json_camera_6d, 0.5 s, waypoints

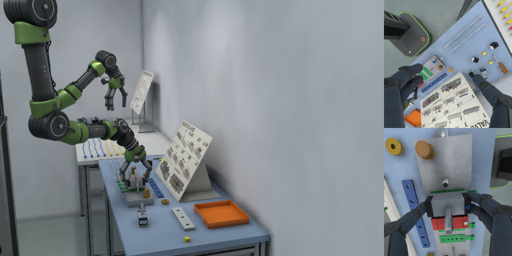R -237 221 1747, 0 98 21, -96 6 -29, 68, tips 0 -43 145, 12 43 147, -12 43 147. L -361 -107 1994, 0 98 21, 47 -18 86, 87, tips 0 53 146, 12 -51 147, -12 -51 147. Base. Camera 1453, 0 -98 -21
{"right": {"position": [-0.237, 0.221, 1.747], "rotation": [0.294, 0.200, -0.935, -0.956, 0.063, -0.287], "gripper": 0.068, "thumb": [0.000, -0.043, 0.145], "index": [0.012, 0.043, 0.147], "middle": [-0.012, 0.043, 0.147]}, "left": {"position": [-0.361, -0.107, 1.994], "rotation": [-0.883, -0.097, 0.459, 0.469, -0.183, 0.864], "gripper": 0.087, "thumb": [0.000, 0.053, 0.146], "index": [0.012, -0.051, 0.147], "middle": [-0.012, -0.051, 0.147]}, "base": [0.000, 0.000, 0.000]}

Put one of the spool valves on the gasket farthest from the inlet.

{"right": {"position": [-0.236, 0.228, 1.748], "rotation": [0.292, 0.201, -0.935, -0.956, 0.064, -0.285], "gripper": 0.054, "thumb": [0.000, -0.025, 0.143], "index": [0.012, 0.028, 0.146], "middle": [-0.012, 0.028, 0.146]}, "left": {"position": [-0.361, -0.107, 1.994], "rotation": [-0.883, -0.097, 0.459, 0.469, -0.183, 0.864], "gripper": 0.087, "thumb": [0.000, 0.053, 0.146], "index": [0.012, -0.052, 0.146], "middle": [-0.012, -0.052, 0.147]}, "base": [0.000, 0.000, 0.000]}
